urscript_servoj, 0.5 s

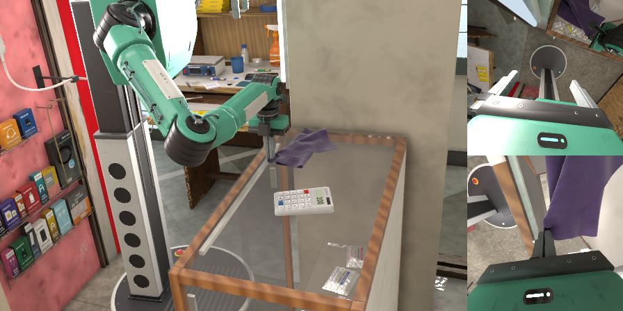R joints 51 40 -79 119 -122 92 -4, 429 -137 25, -1 -1 -100, 99 -17 -1, 2. L joints 152 33 -116 136 -43 68 -99, 314 108 402, 0 0 -100, 0 -100 0, 110. Torso joints 801. Camera 737 -1500 723, -27 86 -44, 96 25 -10
servoj([0.8966, 0.6939, -1.3808, 2.0803, -2.1358, 1.5988, -0.0693]) # right
rq_move(251) # right
servoj([2.6454, 0.5697, -2.0180, 2.3654, -0.7555, 1.1885, -1.7226]) # left
rq_move(0) # left
set_torso([0.801])

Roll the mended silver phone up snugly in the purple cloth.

servoj([0.8877, 0.6934, -1.3897, 2.0803, -2.1574, 1.5905, -0.0649]) # right
rq_move(223) # right
